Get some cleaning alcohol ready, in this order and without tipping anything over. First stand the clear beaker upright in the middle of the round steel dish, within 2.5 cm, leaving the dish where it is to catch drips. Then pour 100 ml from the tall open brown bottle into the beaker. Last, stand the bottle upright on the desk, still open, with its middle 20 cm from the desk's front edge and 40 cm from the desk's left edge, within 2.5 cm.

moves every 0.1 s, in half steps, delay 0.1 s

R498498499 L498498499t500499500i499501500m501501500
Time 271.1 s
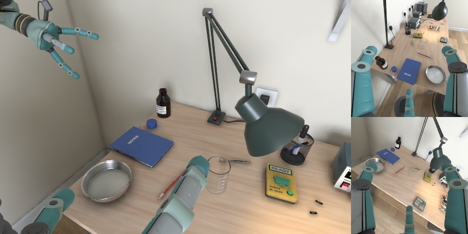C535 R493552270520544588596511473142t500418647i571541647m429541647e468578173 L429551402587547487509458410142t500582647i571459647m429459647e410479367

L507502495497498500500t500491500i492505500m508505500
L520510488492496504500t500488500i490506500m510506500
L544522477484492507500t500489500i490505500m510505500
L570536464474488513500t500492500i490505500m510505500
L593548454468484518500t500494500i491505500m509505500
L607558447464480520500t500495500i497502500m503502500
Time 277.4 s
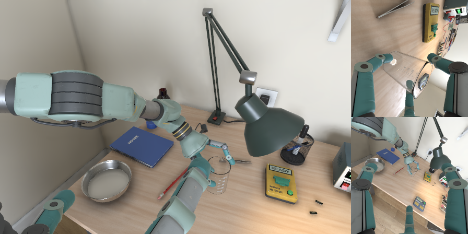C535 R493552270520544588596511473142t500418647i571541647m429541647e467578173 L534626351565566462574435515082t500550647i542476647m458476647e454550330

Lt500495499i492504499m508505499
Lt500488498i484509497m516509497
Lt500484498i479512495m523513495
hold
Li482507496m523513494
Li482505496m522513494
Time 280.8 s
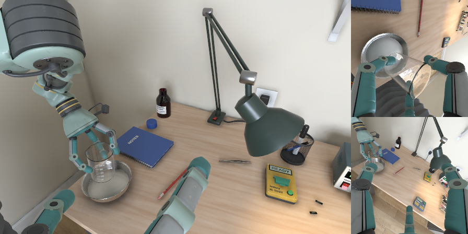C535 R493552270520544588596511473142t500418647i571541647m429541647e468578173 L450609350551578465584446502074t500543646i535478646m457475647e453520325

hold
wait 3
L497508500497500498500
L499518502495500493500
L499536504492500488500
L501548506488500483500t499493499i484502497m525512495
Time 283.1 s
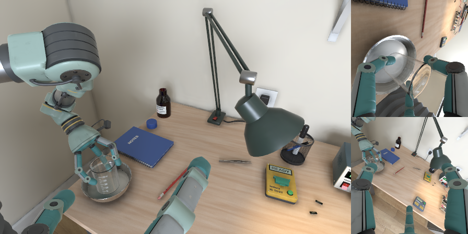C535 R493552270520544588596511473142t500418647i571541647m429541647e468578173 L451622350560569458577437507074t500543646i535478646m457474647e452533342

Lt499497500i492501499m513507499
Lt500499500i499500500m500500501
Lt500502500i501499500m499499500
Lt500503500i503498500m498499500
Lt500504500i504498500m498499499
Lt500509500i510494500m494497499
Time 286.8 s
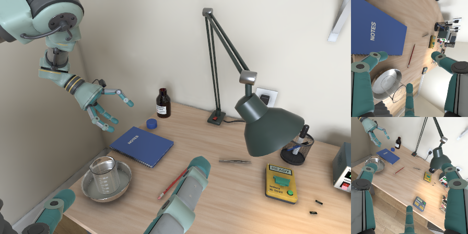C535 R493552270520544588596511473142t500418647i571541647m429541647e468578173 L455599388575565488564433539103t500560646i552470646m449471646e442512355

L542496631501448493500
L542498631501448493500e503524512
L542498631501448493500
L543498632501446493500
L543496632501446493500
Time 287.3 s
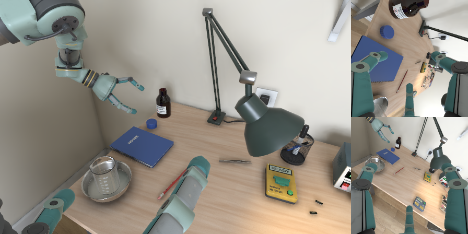C535 R493552270520544588596511473142t500418647i571541647m429541647e467578173 L464599413578561514544431557103t500560646i552470646m448471646e441514359

L543496629501446493500
L541496625502448494500
L539496618502452494500
L534496599501460496500
L525496574501470496500
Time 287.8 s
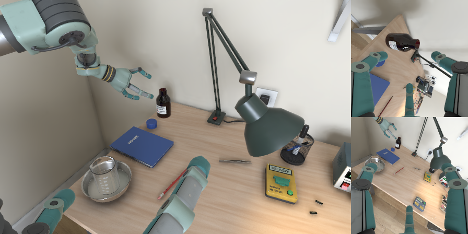C535 R493552270520544588596511473142t500418647i571541647m429541647e467578173 L472599438571558539521430568103t500560646i552470646m448471646e442520361

L515496545501480498500
hold
hold
hold
hold
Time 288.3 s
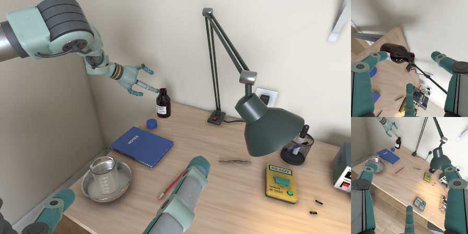C535 R493552270520544588596511473142t500418647i571541647m429541647e467578173 L474598446567558547512429570103t500560646i552470646m448471646e442524362

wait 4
L497496498
hold
hold
hold
L506510505
L517526511
L531552522
L542572531
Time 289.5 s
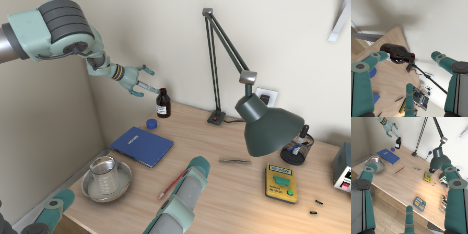C535 R493552270520544588596511473142t500418647i571541647m429541647e467578173 L476600447567558547512429569103t500560646i552470646m448471646e443525362

L547588535
L545594533
L537590527e487608523
L529582521e487608513
L522568515e488598506
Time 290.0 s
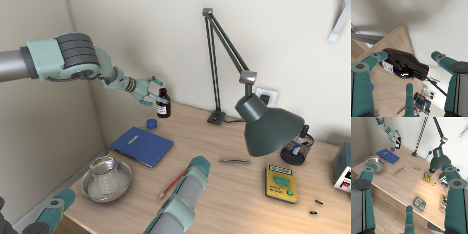C535 R493552270520544588596511473142t500418647i571541647m429541647e467578173 L484617453567558547512429570103t500560646i552470646m448471646e441541367

L515556510e488582503
L509536505
hold
hold
Lt500495500i496502500m504502500
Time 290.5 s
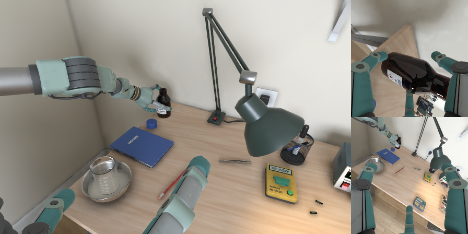C535 R493552270520544588596511473142t500418647i571541647m429541647e467578173 L487626455567558547512429570103t500560646i552470646m448471646e440555368

Lt500494500i496503500m505503500
Li495503500m505503500
Li495503500m505503500
Li495503500m505503500
Lt500499500i496503500m505503500
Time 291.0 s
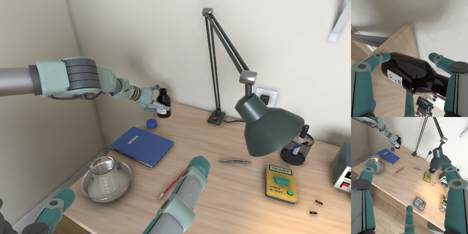C535 R493552270520544588596511473142t500418647i571541647m429541647e468578173 L487626455567558547512429569091t500554646i546473646m454474646e439555368

Lt500498500i495503500m505502500
Lt500496500i496503500m501500500
Lt500495500i499500500
Lt500495500i500499500
Lt500495500
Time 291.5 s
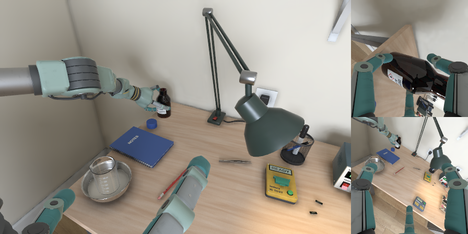C535 R493552270520544588596511473142t500418647i571541647m429541647e467578173 L487626455567558547512429569083t500550646i543476647m457475646e439555367

Lt500495500
Lt500495500
Lt500499500
Lt500492499i489506499m511507499
Lt500484497i478513496m523513496
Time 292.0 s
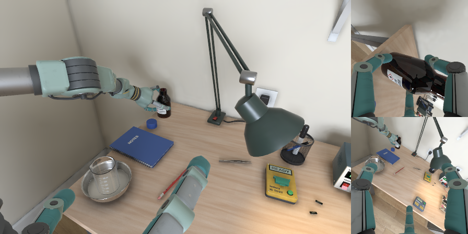C535 R493552270520544588596511473142t500418647i571541647m429541647e467578173 L487626455567558547512429569081t500545647i543475646m456475646e439555368

Lt500477494i470517491m531518491
Li472514492
Li474510493
Li476506494m531518491
Li476504494
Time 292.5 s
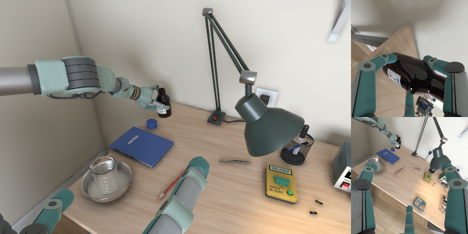C535 R493552270520544588596511473142t500418647i571541647m429541647e467578173 L487625455567558547512429569072t500542646i538483646m458476646e440555368

Lm529518491
hold
L497500498i476503494
L495486496
L492466491
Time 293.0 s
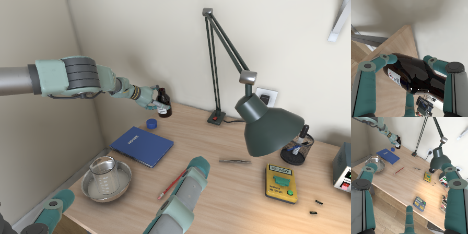C535 R493552270520544588596511473142t500418647i571541647m429541647e468578173 L487625455567558547512429569071t500542646i536483646m457476646e440555367

L485434478501504498500i477502494m529519491
L480408458500510500500
R495496496 L477404426500520500500m527523491
L477418394499530504500
L481442370499540504500
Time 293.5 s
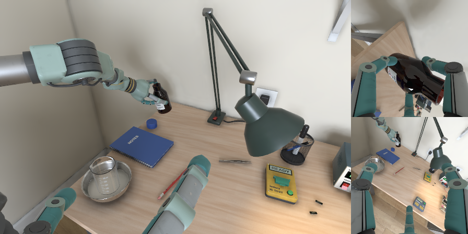C535 R493552270520544588596511473142t500418647i571541647m429541647e468578173 L484614449569558544516429569068t500538645i532480645m457474646e443544364

L484458357498546506500
L486470351498548506500i482503495m528523491
L487472349499550507500
L487474349499550507500e517454444
L487474349499550507500
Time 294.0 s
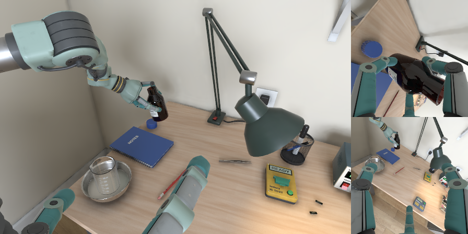C535 R493552270520544588596511473142t500418647i571541647m429541647e467578173 L482607422576561523538431561068t500538645i531480645m456475646e447529355

L489476350501552506500t499484495i483503496m528523491
L490478356503552502500
L488480370510550497500t499484495i484502496
L489482389515548491500
L490486410521544483500
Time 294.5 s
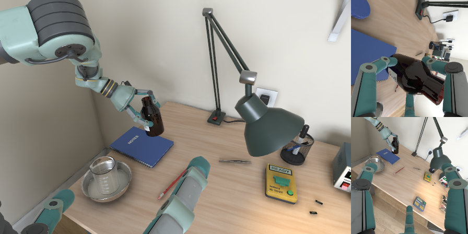C535 R493552270520544588596511473142t500418647i571541647m429541647e468578173 L480604395578563500557430544068t500538645i531479645m456475646e449521344

L492488427525542479500t499484495i486502496
L492490440527540476500
L494492447527538476500
L493492451527538476500e502518507
L493492451527536476500
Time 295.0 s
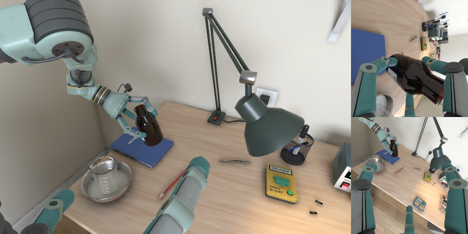C535 R493552270520544588596511473142t500418647i571541647m429541647e468578173 L479602381584553488555418516068t500538645i531479645m455475646e450521343

L493492451528536474500
L493492451528536474500
L493492451528536474500t499485496i487502497
L492492453528536474500
L489492456529534477500
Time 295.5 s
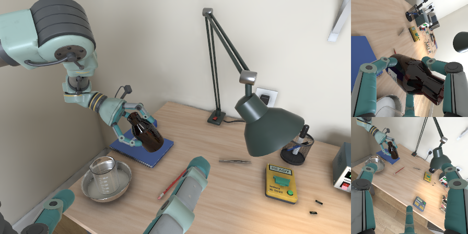C535 R493552270520544588596511473142t500418647i571541647m429541647e467578173 L479601372587543477541410489068t500538645i531479645m455475646e450523344

L484494462532532479500
L481494469535526482500
L479496475537522483500
L477496481537520483500
L475496483537518486500
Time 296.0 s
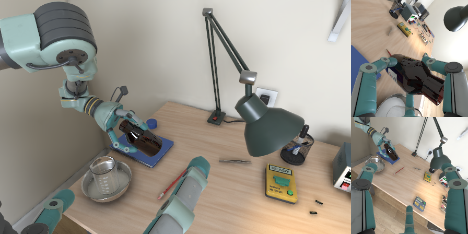C535 R493552270520544588596511473142t500418647i571541647m429541647e467578173 L476600365587538469526411463068t500538645i530479645m455475646e450525345

L474498484537518486500
L474498484537518486500
L473498486538516484500
L473496486538516484500
L474496487537516486500
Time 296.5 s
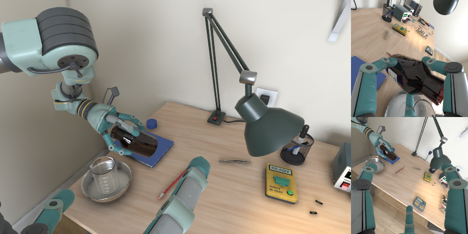C535 R493552270520544588596511473142t500418647i571541647m429541647e467578173 L472600362587538468512421440068t500538645i530479645m455476646e451527344

L474498487537516486500
L479498488530514488500
L482498491525510492500
L488496493515506494500
hold
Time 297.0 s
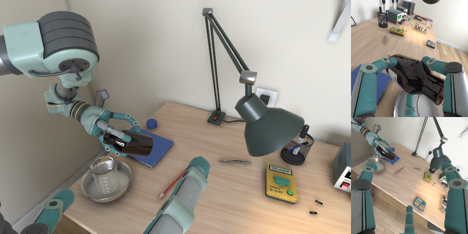C535 R493552270520544588596511473142t500418647i571541647m429541647e467578173 L468600360587537468500435424068t500538645i530479645m454476646e451528344

hold
hold
hold
L498496496505504497500
L500494490512506494500
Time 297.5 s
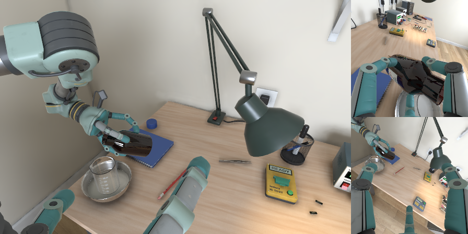C535 R493552270520544588596511473142t500418647i571541647m429541647e467578173 L468600359587537469499437423068t500538645i530479645m454476646e451529343

L501498486522510492500e510514472
L499504482529512490500
L495512481534514489500
L488516483537516486500e506522489
L483514483537516486500e502520497
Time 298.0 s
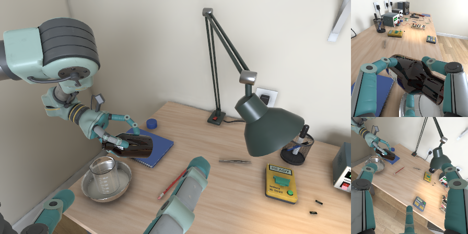C535 R493552270520544588596511473142t500418647i571541647m429541647e467578173 L468601357587538468491450414068t500538645i530479645m454476646e452531340

L481510485538516484500e499508507
L484504488537516486500e500502503
L489498488538516484500e501500498
L493494489540516486500e500496497
L496494489540518486500
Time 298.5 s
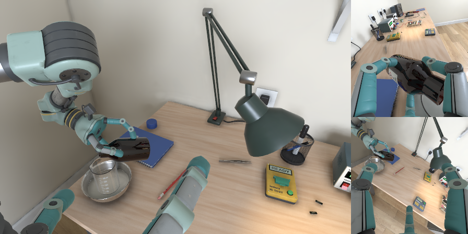C535 R493552270520544588596511473142t500418647i571541647m429541647e468578173 L466603354587537469478473406068t500539645i529479645m454477646e452532341

L497492490536516487500
L497492490532514489500e500496490
L496492492527512488500
L496492492526510490500t499484496i489502497m531520491
L498494493523510490500
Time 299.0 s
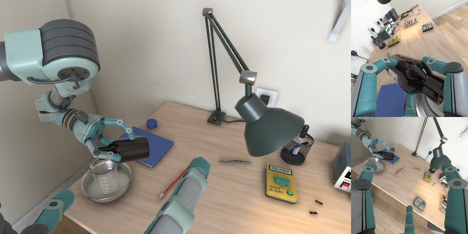C535 R493552270520544588596511473142t500418647i571541647m429541647e467578173 L466603352587537468467496406068t500539646i529479645m454477646e452531340

L498496493525510492500
L498498493523510490500e503506490
L498498493523510490500e503500493
L499498494522510492500
L499496494521510493500
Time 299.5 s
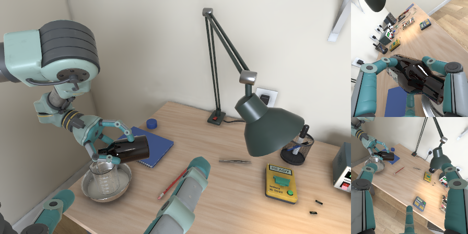C535 R493552270520544588596511473142t500418647i571541647m429541647e468578173 L466603351587537469462513408068t500539646i529479645m454477646e453531339

L499496494521510493500
L499496494519508492500
L499496494519508492500e501500493
L499496494519508492500t499484495i489503497m531519491
L499496494518508494500
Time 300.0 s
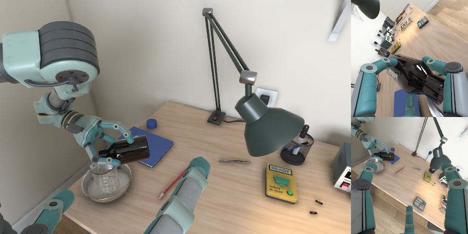C535 R493552270520544588596511473142t500418647i571541647m429541647e467578173 L466603350587538468457526413068t500539646i529479645m454477646e453531337

L498496493516506493500
L498496493515506494500
L495494493515506494500e500496497
L497494495514506496500e498494499
L495494496514506496500
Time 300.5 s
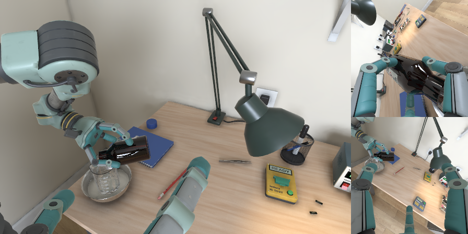C535 R493552270520544588596511473142t500418647i571541647m429541647e468578173 L466603348587538468455536419068t500539646i530479645m454477646e453531336

L495494496512506494500
L495494496511504496500
L497494495509504495500
L497494495508504496500
L495496496508504496500
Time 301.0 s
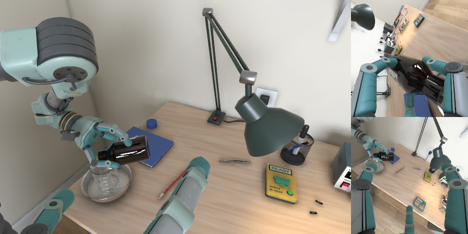C535 R493552270520544588596511473142t500418647i571541647m429541647e467578173 L466602348587538469453544423068t500539646i530479645m454477646e453530336

L497496498508504496500
L496496499
L497496498505502497500
Le500496500
L496496499504502498500
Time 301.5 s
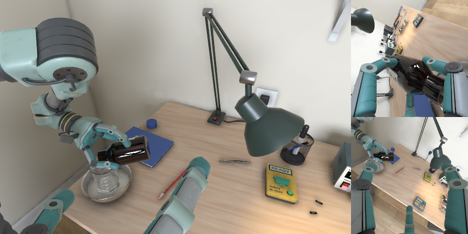C535 R493552270520544588596511473142t500418647i571541647m429541647e467578173 L466602347587537468453548426068t500539646i530479645m454477646e453530336

L497496500
hold
hold
hold
hold
